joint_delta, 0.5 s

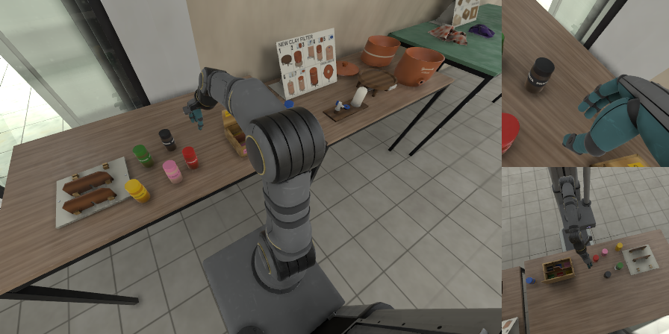R joints 8 10 4 98 20 37 -20, 547 21 156, 0 15 -99, 100 10 1, 34, tips 13 16 104, 17 63 105, 4 62 105. Torso joints 431. Base. Camera 4 121 595, 52 -30 -80, -50 -86 0

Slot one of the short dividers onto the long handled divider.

R339557514468386430776499t500500500i500500500m500499500
